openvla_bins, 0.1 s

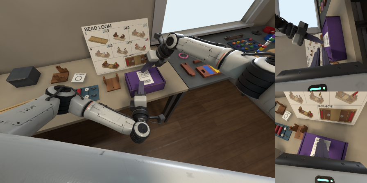R 35 -133 660, -47 30 83, 83 -15 53, 0. L 20 -37 559, 4 -71 71, 5 71 70, 8. Base. Head 8 55. Camera 1356, 0 -58 -82

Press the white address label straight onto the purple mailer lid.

131 136 122 128 128 128 4 112 126 121 128 128 128 18 128 128 128 128 128
